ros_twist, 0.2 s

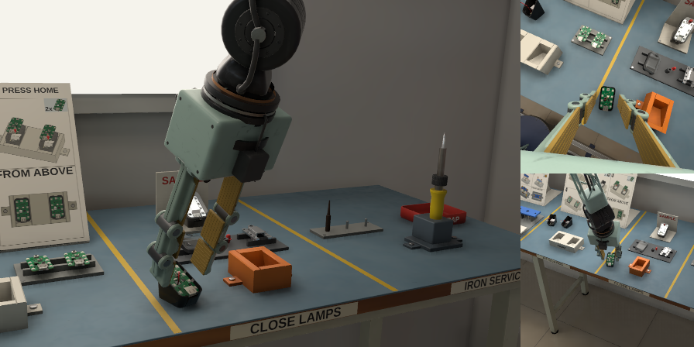R 568 -465 62, 38 12 -92, 30 -95 0, 56. Camera -155 -198 350, 87 -45 -21, -46 -89 4

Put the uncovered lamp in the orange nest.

twist: {linear: {x: 0.017, y: 0.008, z: -0.057}, angular: {x: 0.00, y: 0.00, z: 0.00}}
gripper: {position: 0.056}
